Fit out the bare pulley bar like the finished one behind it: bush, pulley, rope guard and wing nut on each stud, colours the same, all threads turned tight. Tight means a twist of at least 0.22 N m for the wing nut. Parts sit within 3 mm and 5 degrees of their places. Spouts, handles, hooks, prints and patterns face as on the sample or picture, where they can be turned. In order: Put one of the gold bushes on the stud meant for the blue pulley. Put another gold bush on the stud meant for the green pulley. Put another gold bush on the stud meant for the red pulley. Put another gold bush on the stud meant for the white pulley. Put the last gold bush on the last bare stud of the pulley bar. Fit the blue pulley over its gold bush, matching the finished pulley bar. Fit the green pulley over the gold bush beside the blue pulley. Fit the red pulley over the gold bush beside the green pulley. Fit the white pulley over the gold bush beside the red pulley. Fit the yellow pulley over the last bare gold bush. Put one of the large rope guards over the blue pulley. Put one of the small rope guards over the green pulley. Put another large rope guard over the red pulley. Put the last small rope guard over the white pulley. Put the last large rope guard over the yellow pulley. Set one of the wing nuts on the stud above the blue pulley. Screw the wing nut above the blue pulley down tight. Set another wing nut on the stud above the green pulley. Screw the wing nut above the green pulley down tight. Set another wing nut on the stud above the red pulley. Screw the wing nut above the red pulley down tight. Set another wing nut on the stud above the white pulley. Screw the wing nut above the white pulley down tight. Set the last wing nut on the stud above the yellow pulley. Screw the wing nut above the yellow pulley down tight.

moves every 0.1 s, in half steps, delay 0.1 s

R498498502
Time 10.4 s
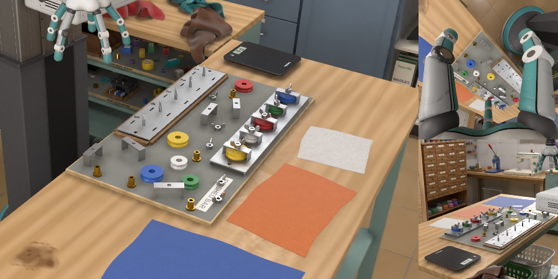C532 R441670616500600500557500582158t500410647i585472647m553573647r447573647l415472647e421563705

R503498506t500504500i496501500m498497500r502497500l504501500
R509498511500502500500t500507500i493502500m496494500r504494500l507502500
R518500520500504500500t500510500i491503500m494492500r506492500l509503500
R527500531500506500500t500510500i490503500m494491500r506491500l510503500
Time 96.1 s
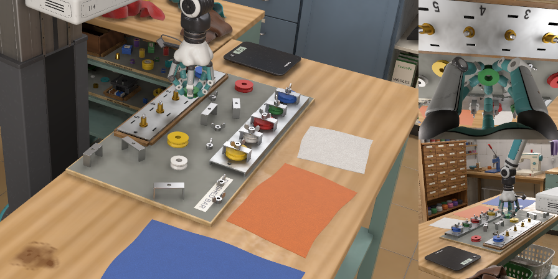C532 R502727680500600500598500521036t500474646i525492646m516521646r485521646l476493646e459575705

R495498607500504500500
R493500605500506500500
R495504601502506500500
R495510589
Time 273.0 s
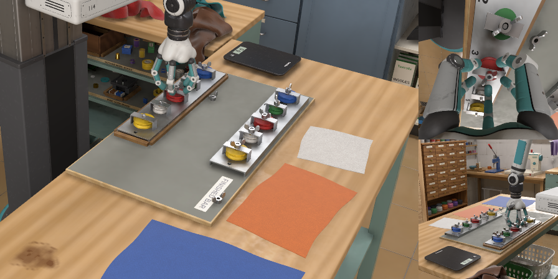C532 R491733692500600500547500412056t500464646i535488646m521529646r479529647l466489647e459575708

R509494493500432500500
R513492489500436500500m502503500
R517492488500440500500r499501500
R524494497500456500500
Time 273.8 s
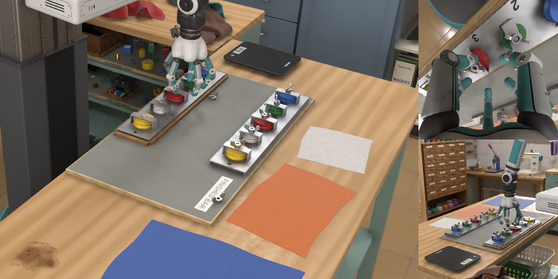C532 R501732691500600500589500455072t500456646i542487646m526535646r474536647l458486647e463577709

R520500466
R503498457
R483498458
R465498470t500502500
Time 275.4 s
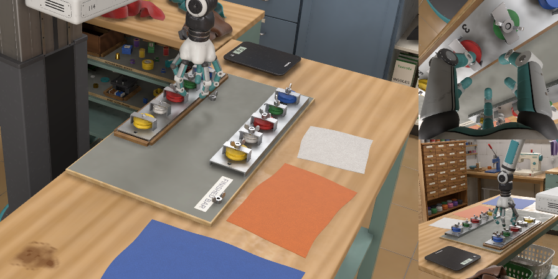C532 R505732687499600500589501454075t500452647i542487646m526535646r474536647l458486647e464578706

R464500464
R454498485
R452498507
R463500528
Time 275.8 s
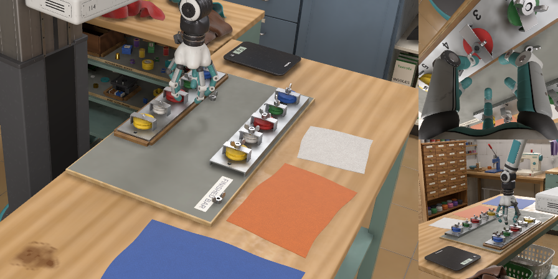C532 R499732682500600500589500455070t500459646i542487646m526535646r474536647l458486647e461577704

R478500541t500497501
R500500542t500496501
R520500536t500496501
R532500521t500496501
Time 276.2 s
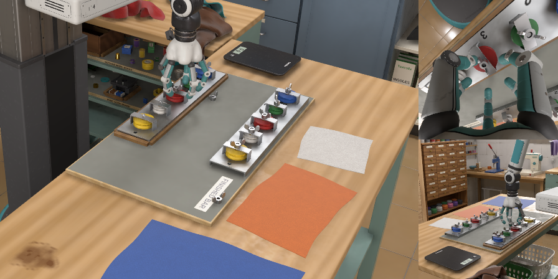C532 R496732689500600500589500455071t500457646i542487646m526535646r474536647l458486647e461576708

R540498502
R536498482
R525498467t500502500
R506498459t500504499
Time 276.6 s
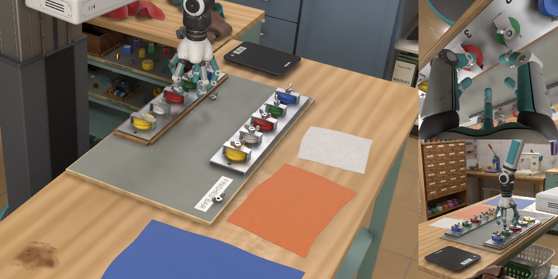C532 R504732689499600500589501455075t500451648i542487646m526535646r474536647l458486647e464578707

R487500457t500505499
R466500463t500504499
R456498481
R454498505
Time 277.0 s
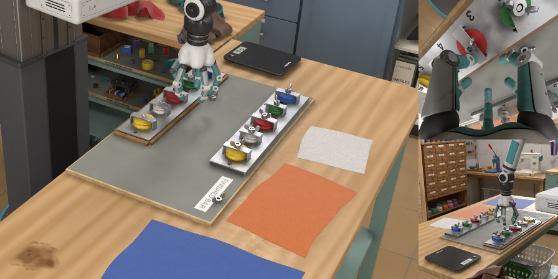C532 R501732682500600500589500454070t500458646i542487646m526535646r474536647l458486647e462578704

R461500526
R476500539t500497501
R497500543t500496501
R518500536t500495501
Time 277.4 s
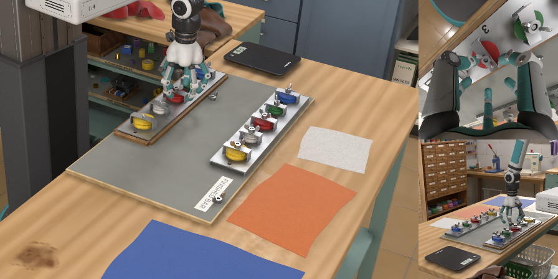C532 R495733687500600500589500455070t500459646i542487646m526535646r474536647l458486647e461576707

R533500525
R539498504
R538498484
R527498469t500502500
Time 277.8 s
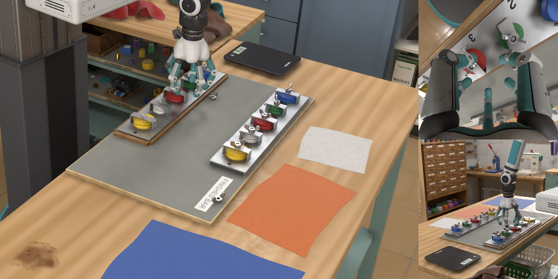C532 R502733691499600500589500455075t500452647i542487646m526535646r474536647l458486647e464578708

R510498459t500504500
R487498457t500505499
R468500461t500504499
R458500480t500503499
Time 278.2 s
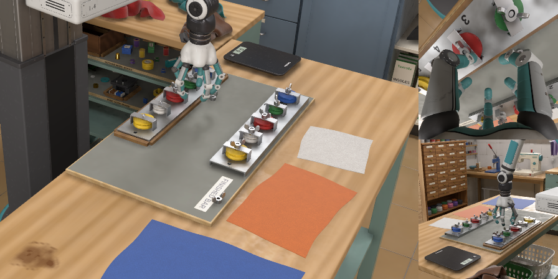C532 R504733683500600500589500454072t500456647i542487646m526535646r474536647l458486647e463579704

R452500503
R460500524t500498501
R474500539
R496498541t500496501
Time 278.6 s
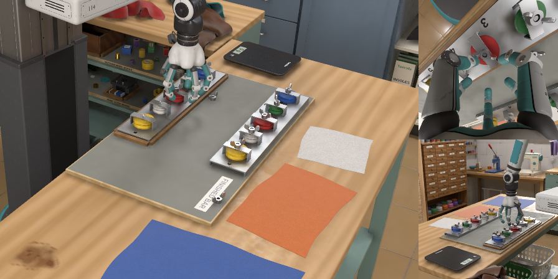C532 R496733685500600500589500455070t500459646i542487646m526535646r474536647l458486647e461576705

R516498537t500498501l501500500
R507500525t500501500i499500500m499499500r501499500l502501500
R479500512t500506499i494502499m496495499r504495499l507502499
R462500502502486498500t500514496i484505495m490487495r510486495l516505495
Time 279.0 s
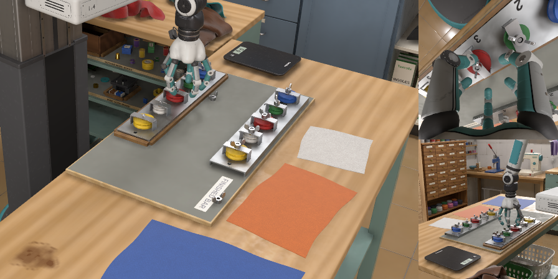C532 R497733691499600500589500455070t500457647i542487646m526535646r474535647l459487647e461576708

R462500498502466498500t500522492i471509488m483476488r518476488l528509488
R472500499500452500500t500527488i465511482m479471482r521470482l534511481
R488502499500448500500t500494503i508497504m505506504r495506504l493498504
R494502499500446500500t500488507i509495507m509512510r491511509l486495510
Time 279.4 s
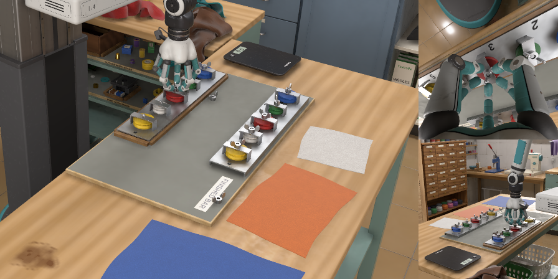C532 R491733692500600500598500480014t500483638i522496640m508510634r493513636l488496634e460575708

R494502497500446500500t500483508i513492508m512518512r484519512l479493512
R496500498500446500500m505508504r493509504
R498500500500448500500t500498501i502499501r498503501
R500498500500462500500
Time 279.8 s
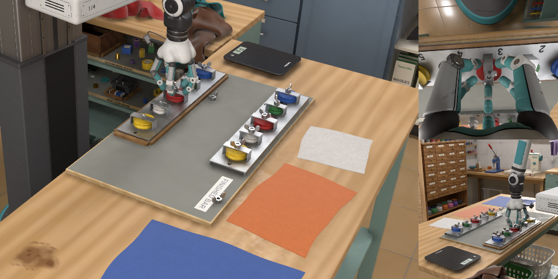C532 R490734691500600500598500519053t500466646i534489647m519527646r479529647l469489646e460575707

R498498500500482500500i499501499
Rr501499500
hold
Rt500501500i499500500
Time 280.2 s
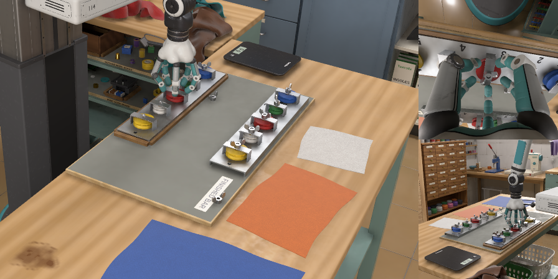C532 R490734691500600500595500532053t500465647i533490647m520528647r480528647l468489647e460575707

Rt500505500i496501500m498497500r502496500l503501500
Rt500508500i493502500m496494500r504494500l507502500
Rt500510500i490503500m494492500r506491500l510503500
Rt500511500i489503500m493490500r507491500l511504500
Rt500511500i488504500m493490500r507490500l512504500
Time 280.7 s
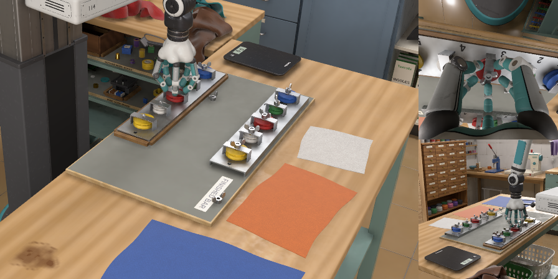C532 R490734691500600500595500531037t500474647i526492647m516522647r484522647l474491647e460575707

Rt500511500i488504500m493490500r507490500l512504500
Rt500506499i489504499m493491499r506492499l500500499
Rt500506500i494503499m496495500l497500499
Rt500502499i496502498m498497498r503496498l504503498
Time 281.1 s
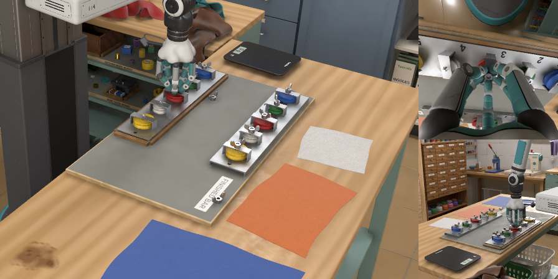C532 R490734691500600500595500531016t500486647i515494648m509513648r490514648l482493647e460575707

Rt500505497i491504494m495493494r507492494l512505496
Rt500510493i485507489m491487489r511485489l520508491
Rt500513492i481508487m487483487r514481486l521508488
R498498500500516500500i484508489r513481486l515508491
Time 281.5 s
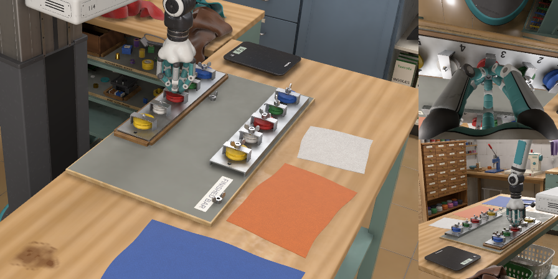C532 R490734691500600500595500531012t500488645i511494646m509512646r491513647l488494645e460575707

R498498500500540500500l513508491
R498498500500560500500
R498498498500574500500i485508490
R498498498500580500500
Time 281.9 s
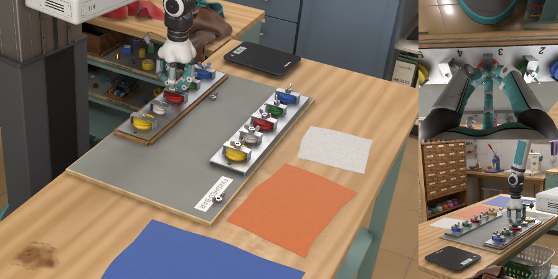C532 R490734692500600500600500500012t500488645i511494645m510511646r492513647l489494645e460575707

R498498498500580500500
R498498498500580500500i486511490m486485488
R498498498500580500500
R498498498500582498500i486513490m485486488
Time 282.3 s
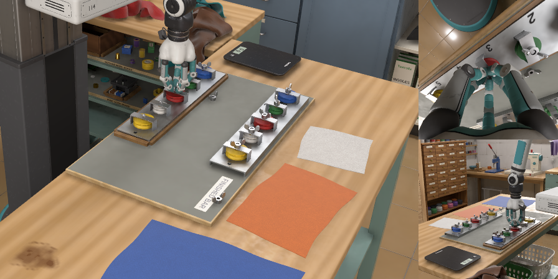C532 R490734692500600500583501444012t500488645i511493646m510511647r493513647l489496645e460575707

R498498498500582498500i487514490r510480486l513505492
R498498498500568500500i487515490
R498498498500546500500i487516489l513503492
R498498496500532500500m484486487
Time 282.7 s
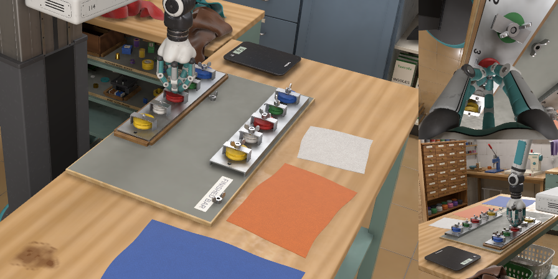C532 R490734692500600500544500410012t500489645i511492646m511511647r493513647l489497645e460575707

R498498496500528500500i488517489m483486487
R498498496500528500500i488518489r510479485l513502492
R498498496500528500500i489519489
R498498496500530500500l514501492
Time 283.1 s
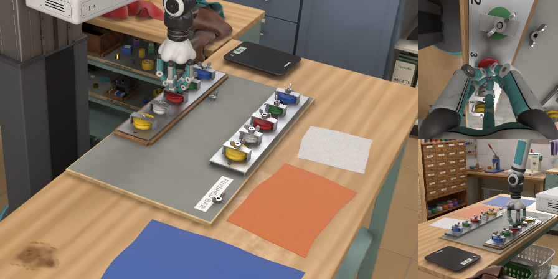C532 R490734692500600500526500403012t500489645i511492646m512511647r494513647l489496645e460575707

R498498496500530500500r509480486
R498498496500528500500i489519490m482487487
R498498496500528500500r508479486
R498498496500530500500i486509490m480488486r506479487l515505490
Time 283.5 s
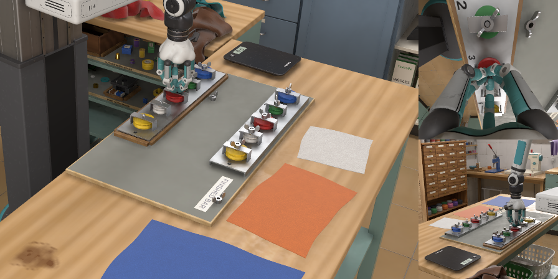C532 R490734692500600500506500400012t500489645i510492645m513510647r495514646l490496644e460575708

R498498498500496500500i486510490
Rm479489487
Ri489511492r506479488
Ri487510490m480489487l516504489
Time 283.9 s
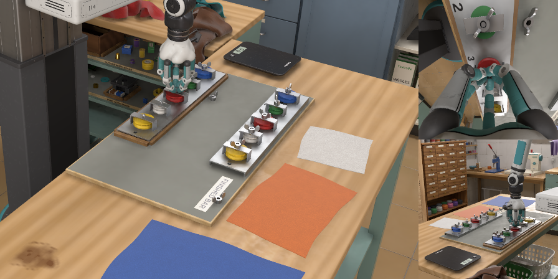C532 R490734692500600500506500400012t500489645i508491644m511511646r494513647l490496644e460575708

Rm481489488r507479487l517504489
Rt500509495i490507493m486489490r507485490l514503491
R498498498500488500500t500504498i496504498m494496497r502493497l505502497
R500498498500472500500t500500499i500501500m500500499r499500500l499500500
R500496498500464500500t500500499i499500500m500501500
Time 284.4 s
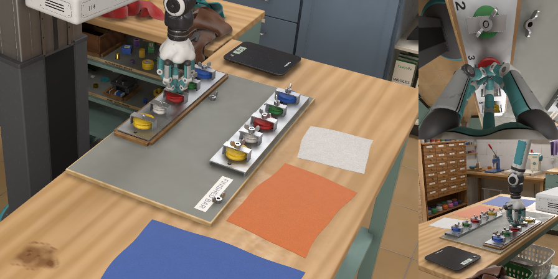C532 R490734692499600499516500401014t500487646i510491645m512512647r493514647l489496645e460575708

R500496498500464500500t500501499m499499499r501499499
R500496498500476500500m499499499r501499499
Rt500500499i499500498m501500499r500501499l499501499
Rt500496499i503499499m503504500r497505499l496501499
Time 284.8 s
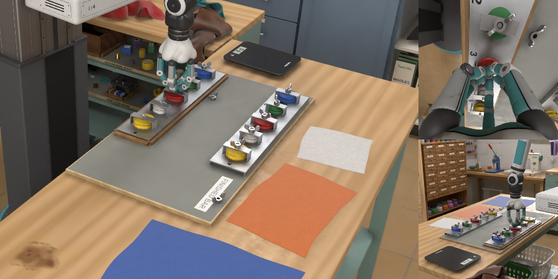C532 R491734692499600499533500405015t500486646i512490646m512512646r493514647l487494645e460575708

Rt500492500i508500500m505508500r493508499l490499500
Rt500488501i512499501m505510501r492508500l484498501
Rt500487501i515500501m505511500r491508500l479497501
Rt500490501i514499501l484497501
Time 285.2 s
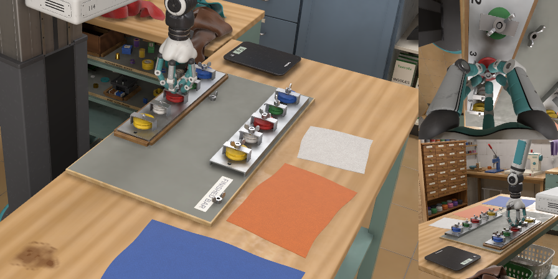C532 R491733692499600499533500405037t500474646i522489646m517521647r485522646l474492646e460575708

Ri510501501l495498501
Ri504501501l502499501
hold
Ri499500500
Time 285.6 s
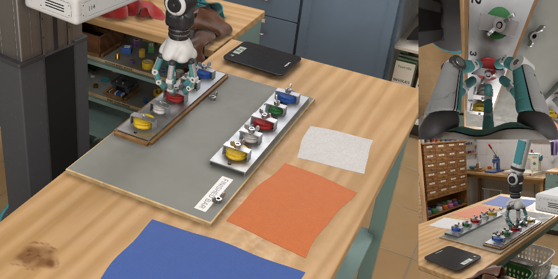C532 R491733692499600499532500405047t500469647i531490647m519526646r482525646l469490647e460575708

hold
hold
R496482500t500502500i498501500m498498501r501498501l502501500
R497466494t500504499i495502499m498497499r502497499l504501499
R506462465500494498500t500502500i499501500m499500500r500500501l501500500
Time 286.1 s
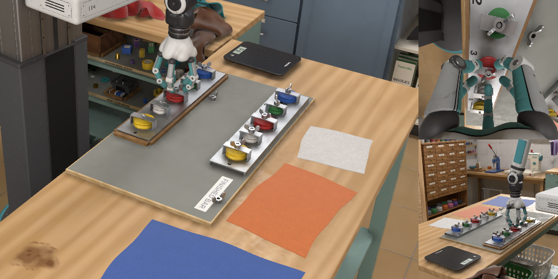C532 R491730691500600499533499405044t500470647i529491647m518525647r482524647l471491647e457573709

R515468432502488500500i499500500m499499500r500499500l501500500
R520478405502484500500t500499500
R523490395500482500500
R525498393498482500500
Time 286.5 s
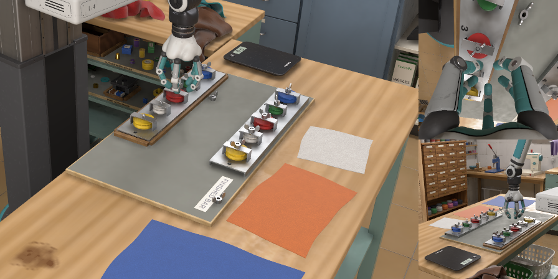C532 R495726673500600500543500410043t500471647i528491646m517524647r482524647l472491646e455574703

R525500393498482500500
R523498393500482500500
R523498393500482500500
R525498393500482498500
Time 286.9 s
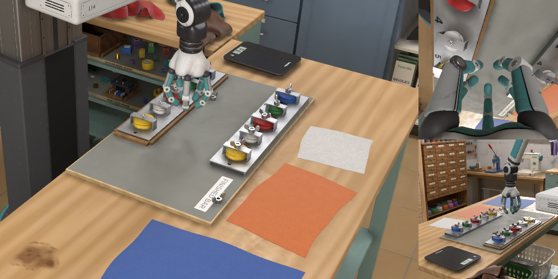C532 R501726650500600501555501416043t500470647i528491646m517524647r482524647l472491646e457581691

R525500393498482498500
R523500393498482500500
R523498395498482500500
R525498395498484500500
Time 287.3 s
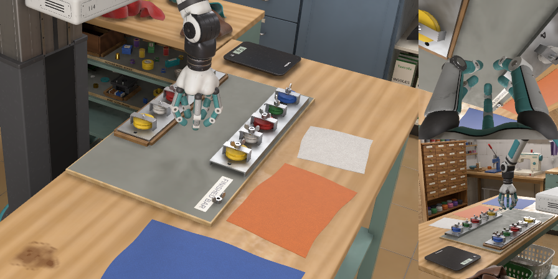C532 R506726627500600501565500424043t500470647i528491646m517524647r482523647l472491646e459590681

R525498393500484498500
R525498393500482498500
R525500393498482500500
R525502395498482500500
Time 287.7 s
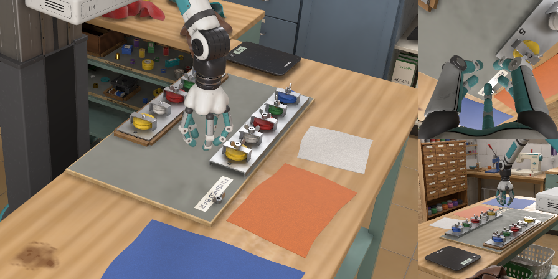C532 R512726604500600501575501433043t500470647i528491646m517524647r482523647l472491646e462604670

R525506397498482498500
R522520409498484498500
R518534426498486498500
R511540455498490500500
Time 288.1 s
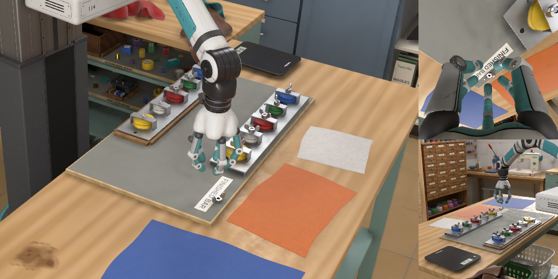C532 R517731585500600501582501443043t500470647i528491646m517524647r482523647l472491646e464625661

R504536479498494500500
R502522496498496498500
hold
hold
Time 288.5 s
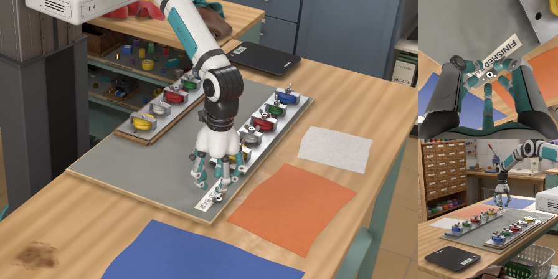C532 R518736582500600500584500446043t500470647i528491646m517524647r482523647l472491646e464633659

hold
R498498502
hold
R498498504
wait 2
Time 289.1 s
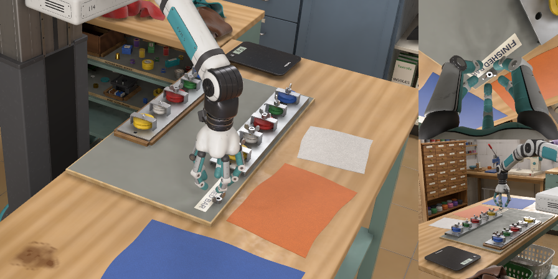C532 R518736582500600500584500446043t500470647i528491646m517524647r482523647l472491646e464632659

hold
R502498496500510500500t500503500i498501500m498497500r502498500l502501500
R505498489500520500500t500505500i496502500m497496500r503496500l504502500
R506504485500528500500i495502500m497496500r503496500l505502500
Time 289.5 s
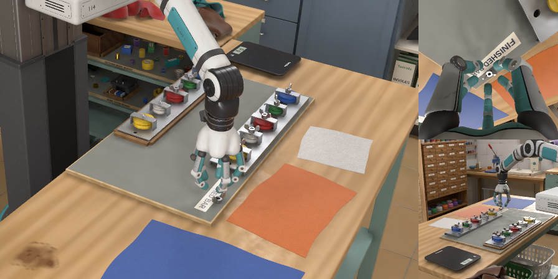C532 R519736581500600500580500440039t500473647i526491647m516522647r483522647l473491647e465635659

R506510485500530500500t500501500i499500500m499499500r501499500l501500500
R503522490500526500500t500504499i494502498m496495498r504495498l506502498
R502532496500518500500t500501500i499500500m500499500r501499500l501500500
R500534500500510500500t500502499i497501499m498497499r502497499l503501499
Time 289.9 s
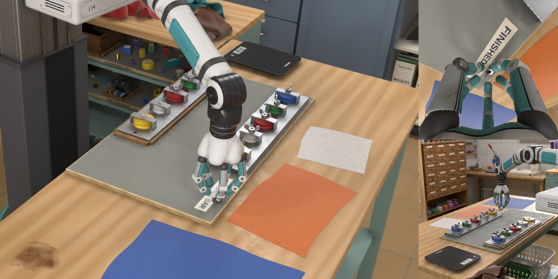C532 R520741578500600501568500426029t500477646i522493646m513518646r486518646l478493646e465645658

R498528502t500505498i492502497m495493497r505494497l508502497
Rt500500501i500500501m501501501r500501501l500500501
R498502502t500499501m502502501r499502501
Rm503505502r497504502l496499502
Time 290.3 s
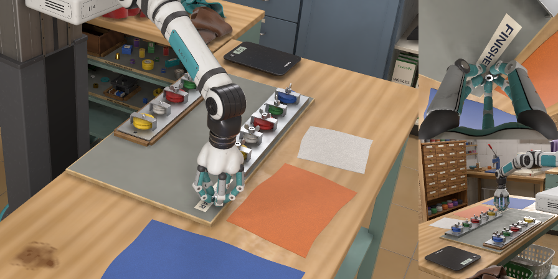C532 R520745578500600501566500425027t500478646i520493646m512517646r488517646l480493646e465649658

Rt500501501i500500501m500500501r500500501l500500501
Rt500505500i496502500m497495500r503496500l504501500
Rt500509500i492503500m495492500r505493500l508503500
Rt500506500i495502500m497495500l505502500
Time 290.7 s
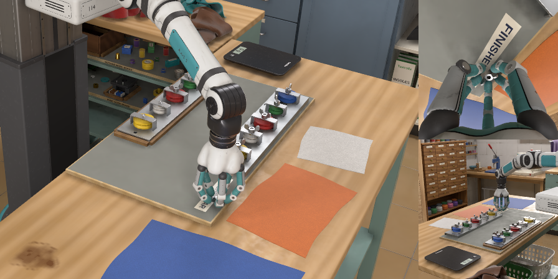C532 R520745578500600501566500425022t500481647i518494647m511515647r489516647l482494647e465649658

Rt500505500i494502500m496495500l505502500
Rt500503500i496501499m498498499r501498499l504502499
Rt500504498i493503496m495493496r505494496l507503496
Rt500507495i488505492m491489491r508489492l512505492
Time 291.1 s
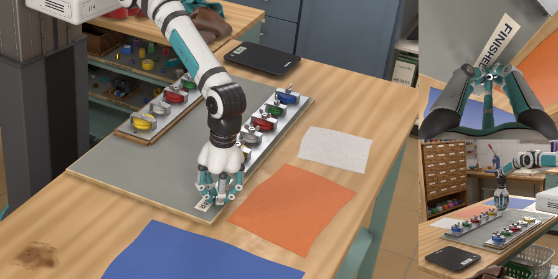C532 R520744578500600500566500425016t500487647i514494647m510514648r490514647l485494647e465649658

Rt500509494i485506490m489486489r510486490l515506490
Ri488505492m490487490l512506492
Rt500507496m490488491
Rt500505497i492504495m492490494r508489493l509506495
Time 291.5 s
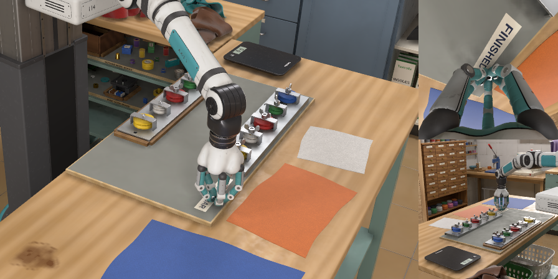C532 R520745578500600501566500425013t500488645i511495645m509512646r490513646l488494645e465649658

Rt500504498i494503496m493492495r507491494l506506496
hold
Rt500504498
R498496502
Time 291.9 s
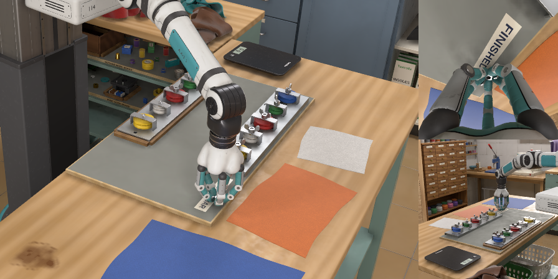C532 R520745578500600501566500425013t500488645i512495645m510512646r490513646l488494645e465649658

R498484504
R496466504500496500500
R493440511500486500500
R488426523500476500500
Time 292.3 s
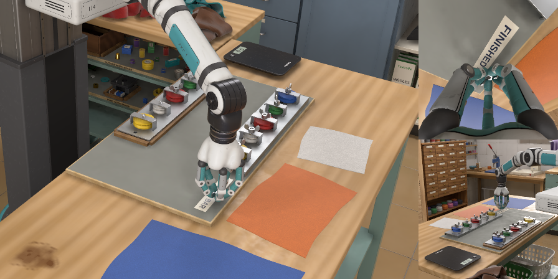C532 R519739579500600501570501428013t500488645i512495645m510512647r490513646l488494645e465641658

R482432542500472498500i493504496m492491493r508490493
R476450559500472500500
R469464572500470500500
R463480584500468500500t500506497i492504495m491490493r508488492l508507495
